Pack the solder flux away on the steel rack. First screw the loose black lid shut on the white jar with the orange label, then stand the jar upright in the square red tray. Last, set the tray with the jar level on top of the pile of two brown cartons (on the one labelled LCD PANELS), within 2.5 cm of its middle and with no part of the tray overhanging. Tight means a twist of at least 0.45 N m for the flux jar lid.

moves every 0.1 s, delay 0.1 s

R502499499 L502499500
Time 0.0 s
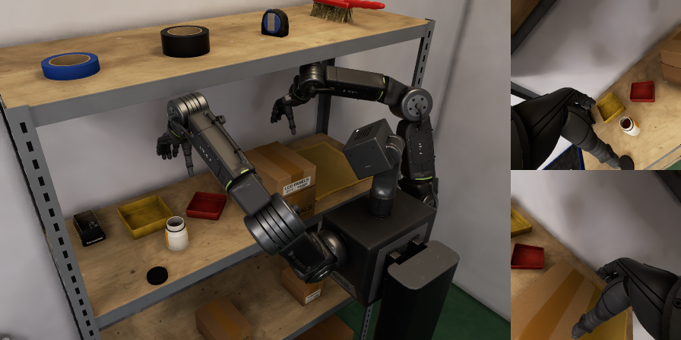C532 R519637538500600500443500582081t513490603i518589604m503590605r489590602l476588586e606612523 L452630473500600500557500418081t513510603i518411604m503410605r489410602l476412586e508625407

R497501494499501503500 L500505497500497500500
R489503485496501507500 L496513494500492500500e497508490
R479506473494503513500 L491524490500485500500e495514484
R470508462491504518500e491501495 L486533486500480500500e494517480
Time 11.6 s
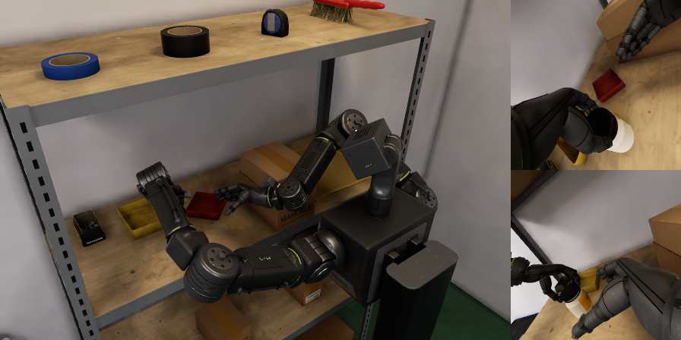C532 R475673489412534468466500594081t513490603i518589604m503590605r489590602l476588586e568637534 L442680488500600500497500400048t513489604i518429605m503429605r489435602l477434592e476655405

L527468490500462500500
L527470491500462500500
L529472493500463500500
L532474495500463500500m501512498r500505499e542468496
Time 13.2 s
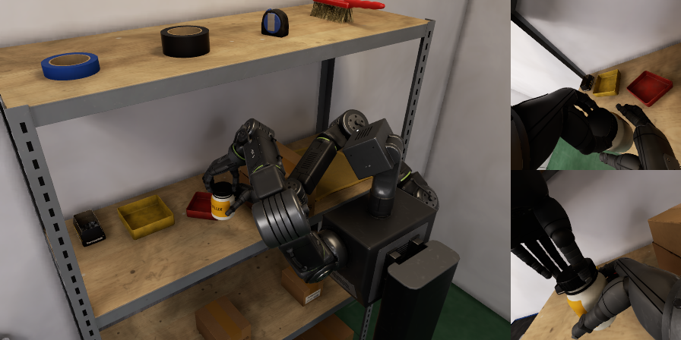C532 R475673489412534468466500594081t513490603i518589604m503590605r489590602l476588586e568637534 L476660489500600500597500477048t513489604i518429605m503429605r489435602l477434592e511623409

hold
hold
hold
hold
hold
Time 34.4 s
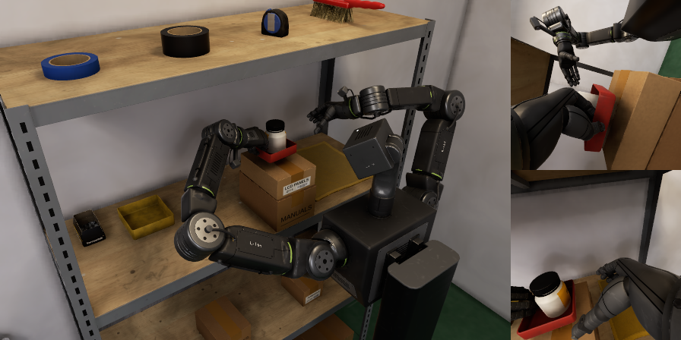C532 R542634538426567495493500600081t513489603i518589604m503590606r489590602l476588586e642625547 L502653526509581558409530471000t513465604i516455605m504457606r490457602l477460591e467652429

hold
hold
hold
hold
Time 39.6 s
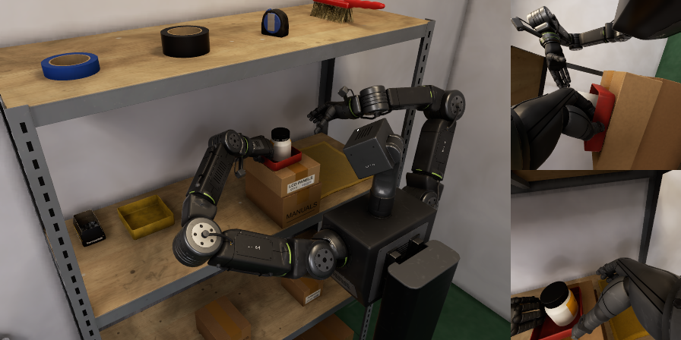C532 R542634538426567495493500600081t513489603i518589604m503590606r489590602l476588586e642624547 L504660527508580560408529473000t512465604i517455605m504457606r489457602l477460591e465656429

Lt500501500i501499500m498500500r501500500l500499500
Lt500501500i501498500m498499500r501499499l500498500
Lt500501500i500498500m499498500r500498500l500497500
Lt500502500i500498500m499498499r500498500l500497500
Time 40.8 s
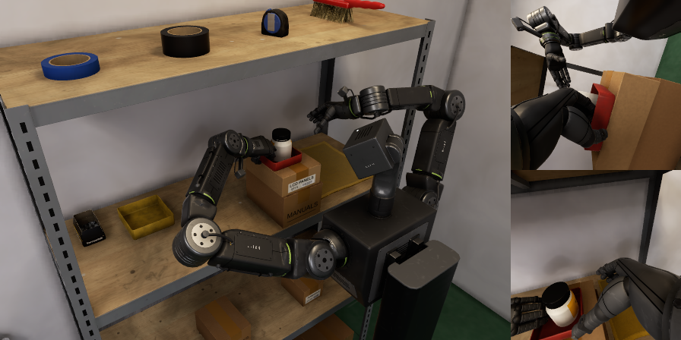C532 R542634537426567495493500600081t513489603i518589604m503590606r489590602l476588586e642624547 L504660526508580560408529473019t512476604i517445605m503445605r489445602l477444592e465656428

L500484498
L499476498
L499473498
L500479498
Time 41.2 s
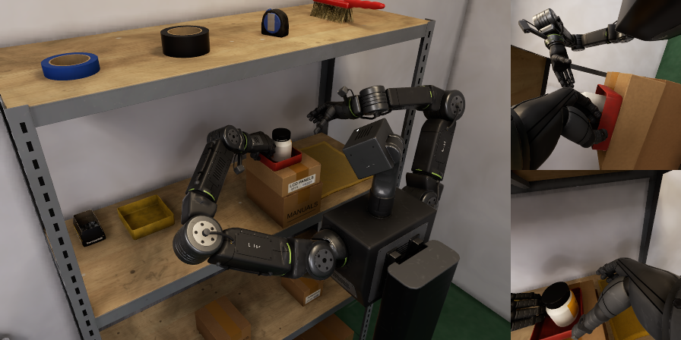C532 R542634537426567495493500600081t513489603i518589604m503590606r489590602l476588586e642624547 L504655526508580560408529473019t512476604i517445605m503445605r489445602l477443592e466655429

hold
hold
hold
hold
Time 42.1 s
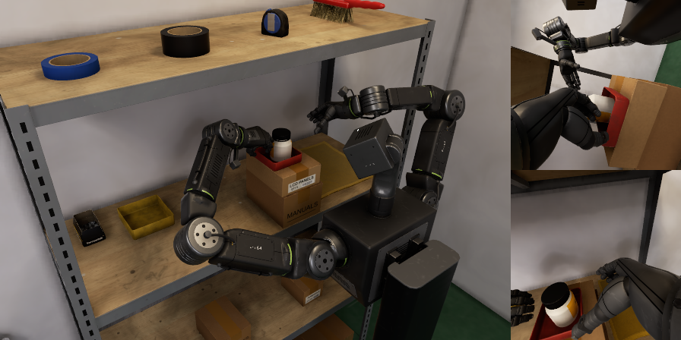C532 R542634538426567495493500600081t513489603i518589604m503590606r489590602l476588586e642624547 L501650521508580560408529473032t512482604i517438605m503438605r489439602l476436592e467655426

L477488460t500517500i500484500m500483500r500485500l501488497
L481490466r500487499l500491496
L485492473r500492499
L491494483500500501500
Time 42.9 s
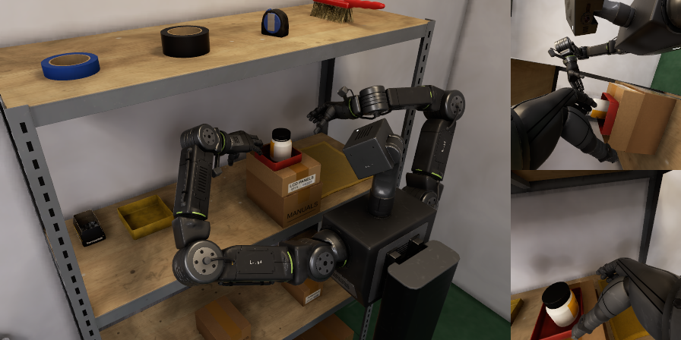C532 R542634537426567495493500600081t513489603i518589604m503590606r489590602l476588586e642624547 L490645505507580560408529473076t512505604i517417606m503417605r489417602l477419589e467661418

L503500504t500497500i500502500m500503500r500503500l500503501
L505502508t500491500i500507500m500508500r500509500l500509502
L508503514499500499500t500488500i500511500m500512500r500512500l500513502
L510504519t500489500i500510500m500512500r500512500l499511500
L512504523t500489500i500510500m500512500r500512500
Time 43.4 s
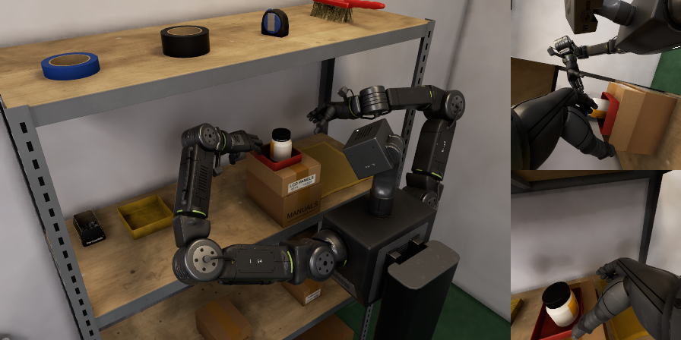C532 R542634537426567495493500600081t513489603i518589604m503590606r489590602l476588586e642624547 L491646507508580560408529473060t512497605i517424606m503424605r489425602l478429593e467661419

L513505526499501499500t500489500i500511500m500512500r500512500l500507499
L514506527t500490500i500511500m500512500r500511500l500504500
L515506527t500491500i500506500m500505500r500505500l500504500
L516506525500500499500t500497500i500505500m500504500r500503500
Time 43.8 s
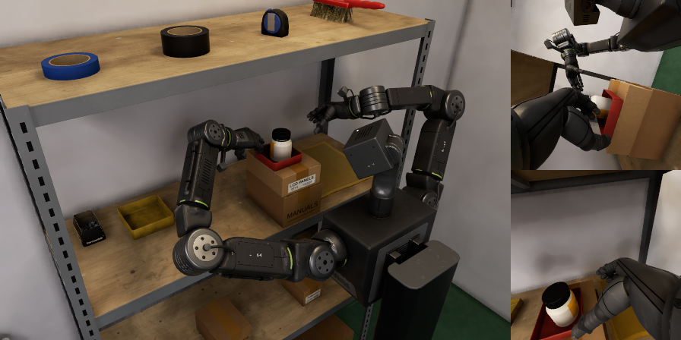C532 R542634537426567495494500600081t513489603i518589604m503590606r489590602l476588586e642624547 L494647514509581559408529474033t512484605i517438606m503440605r489440602l477439592e467657423

L517505522499500499500t501500500m500501500
L517505519t501495499i500505499m500503499
L517504516t500498500i500501500m500501500
L516504513
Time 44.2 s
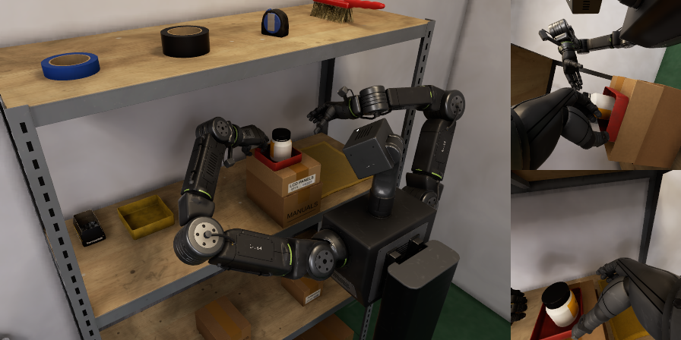C532 R542634537426567495494500600081t513489603i518589604m503590606r489590602l476588586e642624547 L499649522510581558408530473024t513479605i517443606m503443605r489443602l477441592e467653428

L515504510
L513503508500500499500e499499508
L511502506e498501508
Le498502506
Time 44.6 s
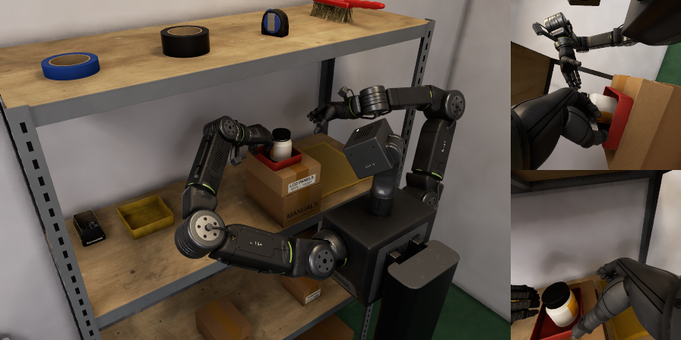C532 R542634537426567495494500600081t513489603i518589604m503590606r489590602l476588586e642624547 L503651526510581558408530473022t513478605i517443606m503444605r489443602l477441592e467652430

hold
hold
hold
L502510499t500497500i500504500m500503500r500503500l500503500
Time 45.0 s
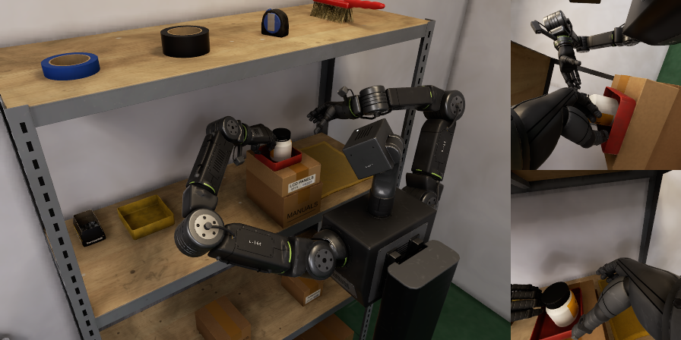C532 R542634537426567495493500600081t513489603i518589604m503590606r489590602l476588586e642625547 L504651527511581557409531473023t513478605i517443606m503444605r489443602l477441592e467652432

L502520499t500495500i500507500m500505500r500505500l500505500
L501526499500499501500t500495500m500505500r500505500l500505500
L501524499t500495500i500507500m500506500r500505500l500505500
L501516499t500495500i500507500m500506500r500505500l500505500
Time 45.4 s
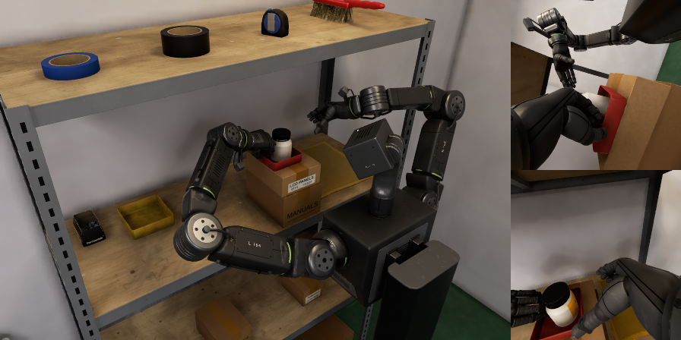C532 R542634537426567495493500600081t513489603i518589604m503590606r489590602l476588586e642625547 L504656527510581558409531473012t513474605i517450606m503449605r489448602l477446592e466654431

L501509499t500495500i500507500m500506500r500505500l500505500
Lt500495500m500506500r500505500l500505500
Lt500498499m500501499r500507500l500507500
Lt502486495i499511496m501502498r500508500l501508500
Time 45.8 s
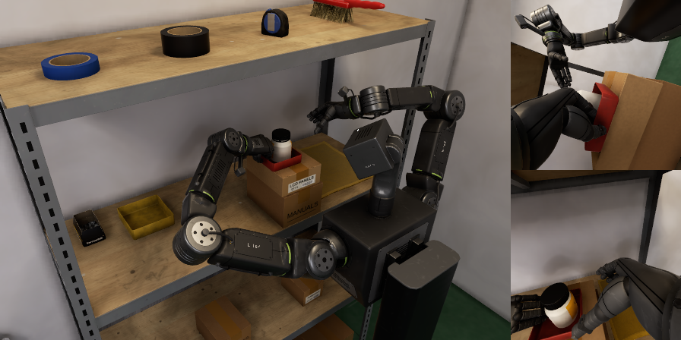C532 R542634537426567495493500600081t513489603i518589604m503590606r489590602l476588586e642625547 L504660527509581558409530472003t512471605i518454607m503456606r489454602l476452592e465656430

Lt504474487i499517492m501505496l501506500
Lt506466481i499519490m501507496r501505498
Li499516492r502507496
Lt505469483i500517492m500507497r502509496
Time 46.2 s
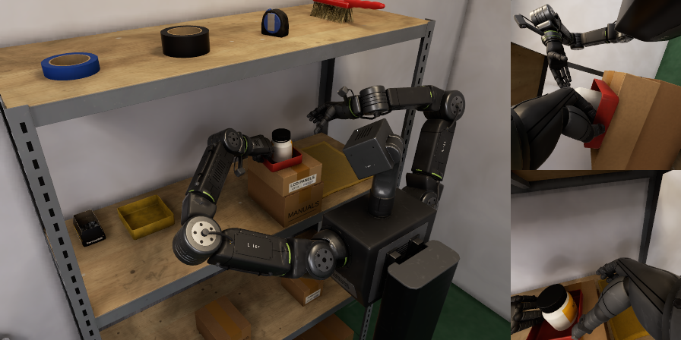C532 R542634538426567495493500600081t513489603i518589604m503590606r489590602l476588586e642625547 L504660527509581557409530472000t512467604i517457605m504457604r489457604l477459592e465656430

Lt505470484r502508496
hold
Lt505470483r502508496
hold
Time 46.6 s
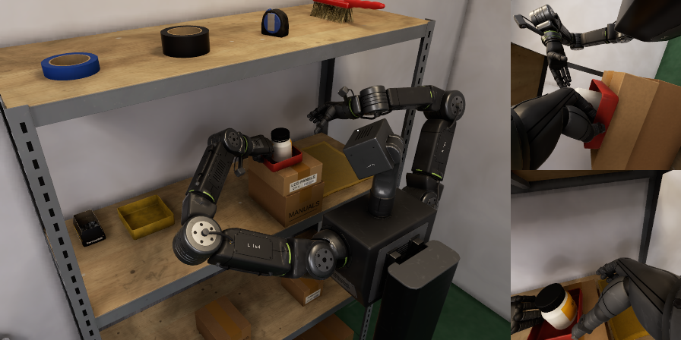C532 R542634537426567495493500600081t513489603i518589604m503590606r489590602l476588586e642625547 L504660527509581557409530473000t513467604i517457606m504457604r490458603l477460592e465656430

L502497500501500499500
L502494500
L503491501
L504489502
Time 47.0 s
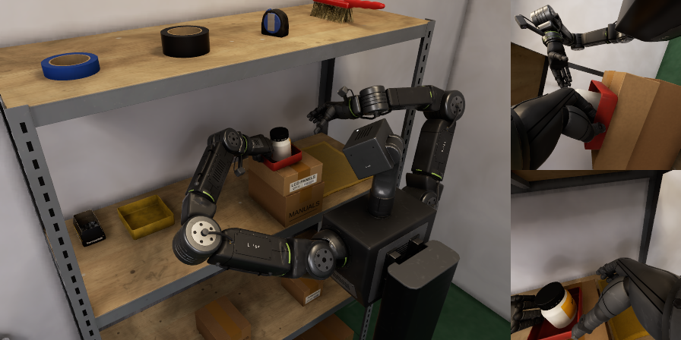C532 R542634537426567495493500600081t513489603i518589604m503590606r489590602l476588586e642625547 L504659527510581558409530473000t513467604i517457606m504457604r489459603l477460592e465656430

L508490505
L511493507
L513495508501500499500
L512497508e499497511
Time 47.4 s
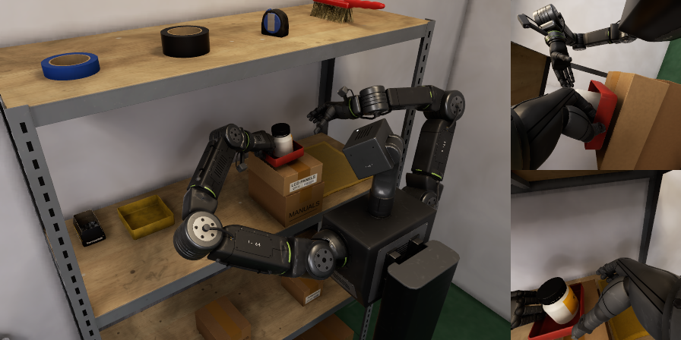C532 R542634537426567495493500600081t513489603i518589604m503590606r489590602l476588586e642625547 L506657529510581558409530473000t513467604i517457606m504458604r489459603l477460592e466654432

L509498506
hold
hold
L502499499
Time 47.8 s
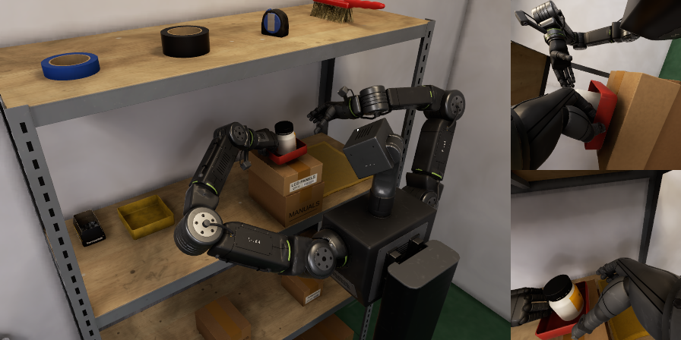C532 R542634538426567495493500600081t513489603i518589604m503590606r489590602l476588586e642624547 L508656531510581558409531473000t513467604i517457606m504458604r489459603l477460592e466653434

hold
Lt503470484m500507496
L502499499500500500500
L504500500499499503500
L506501502498498507500
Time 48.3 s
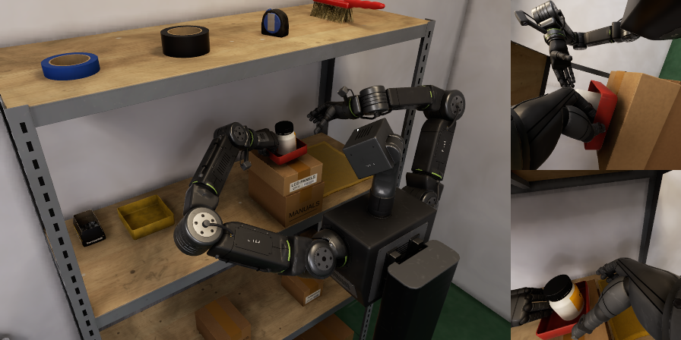C532 R542634537426567495493500600081t513489603i518589604m503590606r489590602l476588586e642624547 L509656531510581558409531473000t513467604i517457606m503458604r489459603l477460592e466653434

L508503502498497509500
L509504503498497510500
L507504501
L505505500499499504500
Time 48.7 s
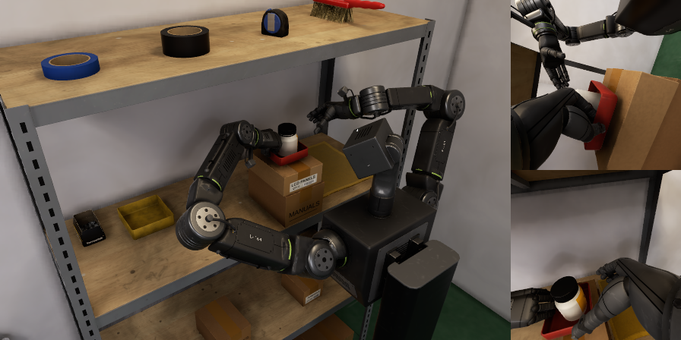C532 R542634538426567495493500600081t513489603i518589604m503590606r489590602l476588586e642624547 L510658532501583556407522470000t513467604i517457606m503458604r489459603l477460592e467650435

L502504499
L501503499
hold
hold
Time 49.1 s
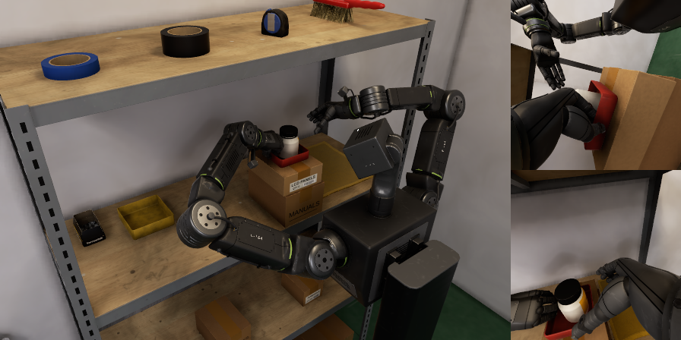C532 R542634538426567495493500600081t513489603i518589604m503590606r489590602l476588586e642624547 L510659532499583556407520469000t513467604i517457606m503458604r489459603l477460592e468648435

hold
L502500499500500500500t502477489i500513494m501505497r501506497
Lt500492497i500504498m500502499r500502499
Lt500501500i500499500m500499500r500499500
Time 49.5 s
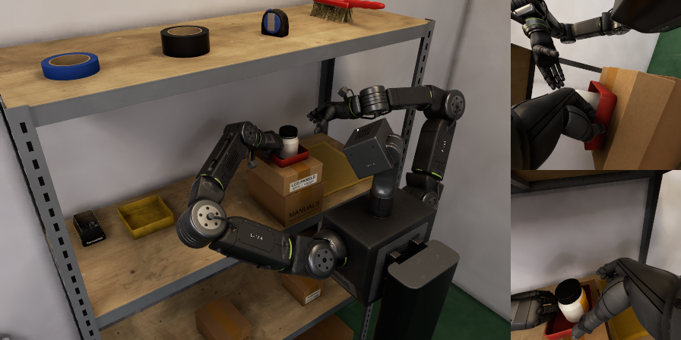C532 R542634537426567495493500600081t513489603i518589604m503590606r489590602l476588586e642624547 L510660532499583556407519469000t512468604i514457605m503458604r489459603l477460592e468649435

Li502499500m500499500r500498500l500498500
Lt500501500i501499500m500498500r500498500l500497500
Lt500502500i501498500m500498500r501497500l500497500
Lt500505500i500493500m500494500r501493500l500494500
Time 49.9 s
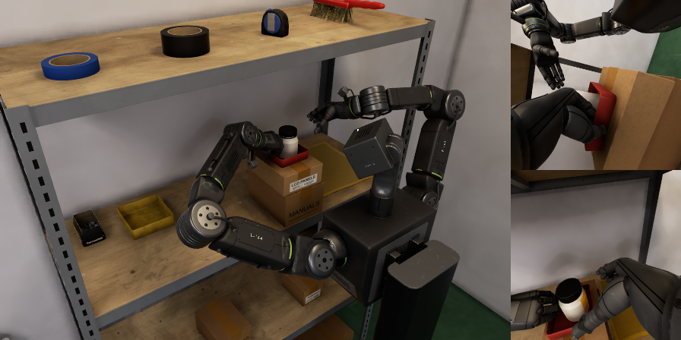C532 R542634537426567495493500600081t513489603i518589604m503590606r489590602l476588586e642624547 L510660532499583556407520469003t513470604i516455606m503456604r489457603l477458592e468649435

Lt500506500i500492500m500493501r501492500l499488500
Lt500503500i501494500m500494501r500493499l500489500
Lm500495501r500494500l500493500
L502498499m500496501r500497500
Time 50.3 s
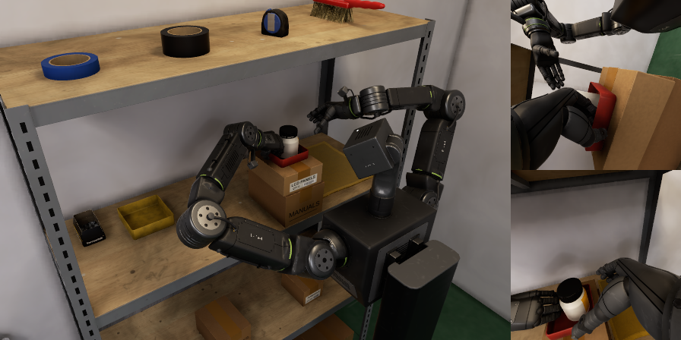C532 R542634537426567495493500600081t513489603i518589604m503590606r489590602l476588586e642624547 L510660532499583556407520469015t512475604i517447606m503449605r490449602l477446592e468649435

L501492499
L501484499m500498500
L500476498
L500472498m501500500
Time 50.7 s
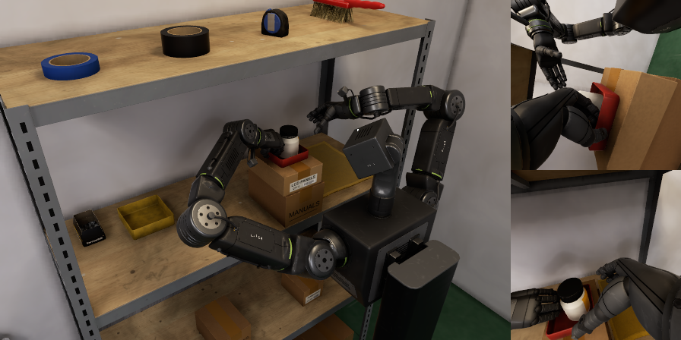C532 R542634537426567495493500600081t513489603i518589604m503590606r489590602l476588586e642624547 L510657532499583556407520469016t512475604i518447606m503446605r490447602l477445592e468648436

L500477498m500501500
hold
Lm500501500
hold
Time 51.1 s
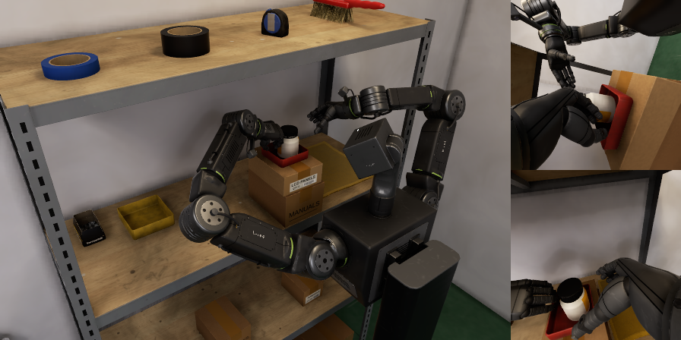C532 R542634537426567495493500600081t513489603i518589604m503590606r489590602l476588586e642624547 L510651531499583556407520469016t512475604i518447606m503446605r490447602l477445592e469646436

hold
hold
L493497490t500506500i500494500m500494500r500494500l500494500
L485493480t500511500i500488500m500489500r500489500l500490500
L476490469t500516500i500484500m500484500r500485500l499485500
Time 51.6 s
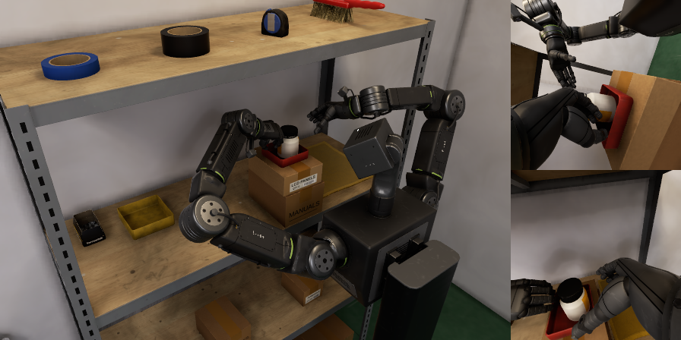C532 R542634538426567495493500600081t513489603i518589604m503590606r489590602l476588586e642624547 L509650531499583556407520469022t512478604i518444606m504443605r490443602l477442592e469646436

L471488462t500517500i500483500m500483500r500482500l500483499
L469488460t500518500i500483500m500483500r500483500l500484497
L470488461t500514500i500487500m500487500r500486499l501489496
L474489467i500493499
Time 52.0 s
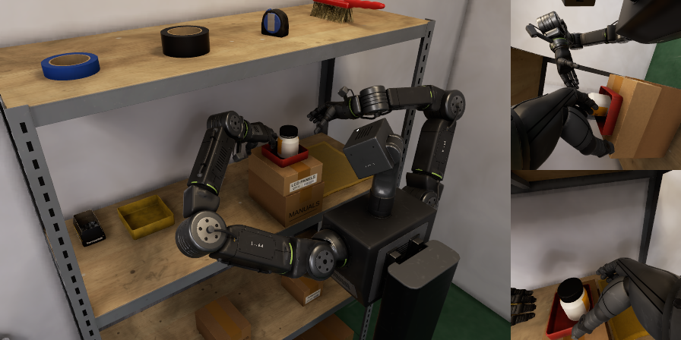C532 R542634537426567495493500600081t513489603i518589604m503590606r489590602l476588586e642624547 L500647520499583556407520469064t512499605i518422606m503422606r490422603l476421590e468650429

L480491474l500496498
L488494484r500499500
L494497491i500499500
hold
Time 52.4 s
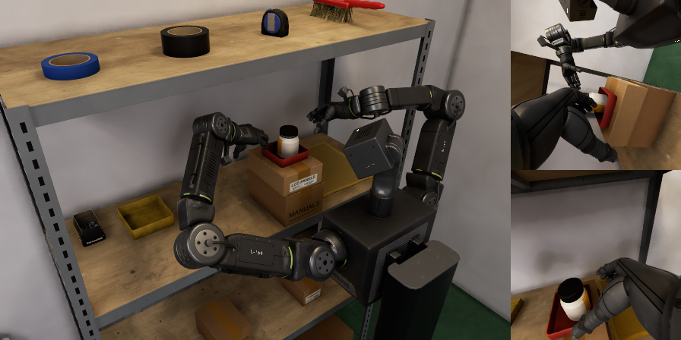C532 R542634537426567495493500600081t513489603i518589604m503590606r489590602l476588586e642624547 L493644512499583556407520469075t512504604i518417605m503417605r490417602l477418589e468654424

hold
hold
hold
hold
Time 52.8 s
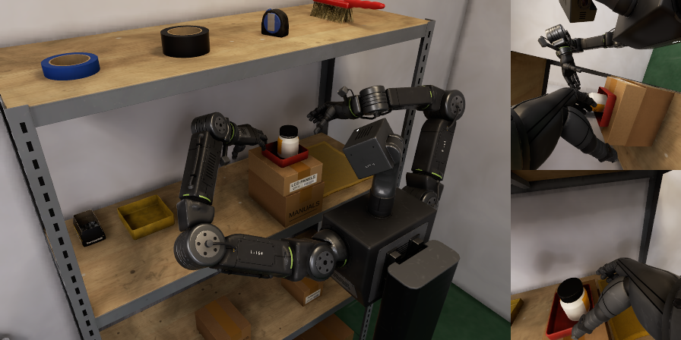C532 R542634537426567495493500600081t513489603i518589604m503590606r489590602l476588586e642624547 L493644511499583556407520469075t512504604i518417605m503417605r490417602l477418589e468655423

hold
hold
hold
hold
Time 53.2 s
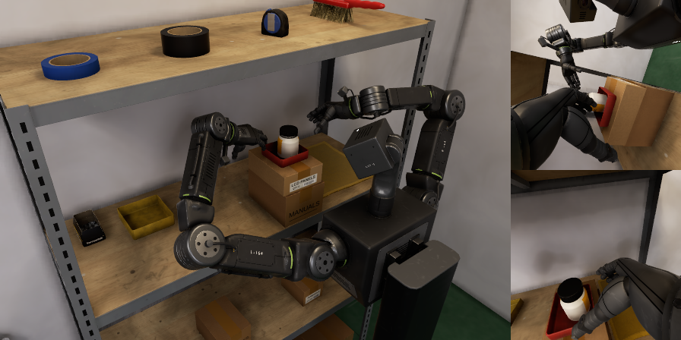C532 R542634537426567495493500600081t513489603i518589604m503590606r489590602l476588586e642624547 L493644511499583556407520469075t512504604i518417605m503417605r490417602l477418589e468655423

done
